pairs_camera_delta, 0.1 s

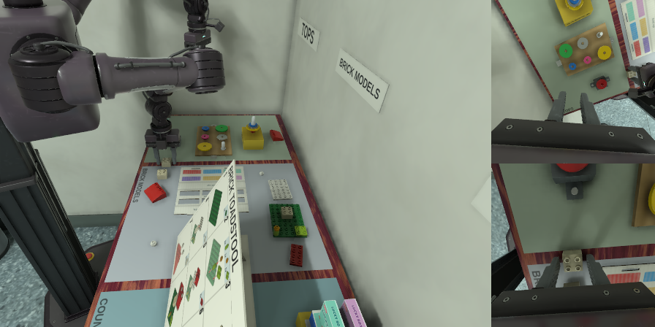R -289 -11 1042, -4 81 59, 99 -3 10, 46. L -175 -373 1084, -4 80 59, -39 53 -75, 25. Base. Camera 642, 4 -80 -59

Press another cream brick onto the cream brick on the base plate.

R: position x=+0 y=+0 z=+0 grip=-37 | L: position x=+0 y=+0 z=+0 | base forward=+0 left=+0 turn_left=+0.0
